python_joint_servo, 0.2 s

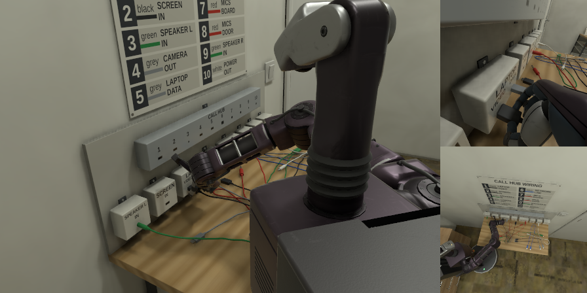R joints 100 -1 -119 81 -126 67 -26, 602 98 919, 36 41 -84, 72 -70 -3, 8, tips 11 25 91, 15 54 92, 5 38 53, -9 36 47, -18 35 43. Torso joints 625. Base. Camera -242 187 1422, 90 -18 -40, -22 -97 -5
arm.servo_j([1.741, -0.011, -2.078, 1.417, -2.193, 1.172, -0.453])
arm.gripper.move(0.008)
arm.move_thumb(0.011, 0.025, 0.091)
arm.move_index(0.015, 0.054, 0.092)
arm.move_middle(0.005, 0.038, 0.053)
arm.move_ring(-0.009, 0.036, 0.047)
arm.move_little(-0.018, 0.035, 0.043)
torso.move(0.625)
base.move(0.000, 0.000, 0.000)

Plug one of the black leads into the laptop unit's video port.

arm.servo_j([1.740, -0.014, -2.077, 1.414, -2.195, 1.168, -0.456])
arm.gripper.move(0.000)
arm.move_thumb(0.014, 0.037, 0.084)
arm.move_index(0.017, 0.041, 0.085)
arm.move_little(-0.018, 0.034, 0.043)
